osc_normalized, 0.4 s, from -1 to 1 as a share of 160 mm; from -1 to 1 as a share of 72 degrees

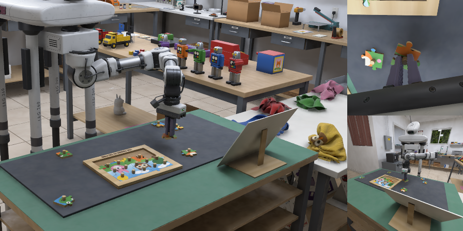R 681 65 79, 0 0 -100, -100 -4 0, 10. Base. Camera 1732 -1289 750, -57 75 -33, 78 62 5

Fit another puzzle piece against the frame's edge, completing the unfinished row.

[0.024, -0.566, -0.040, 0.000, -0.002, 0.187, 0.99, 0.000, 0.000, 0.000]
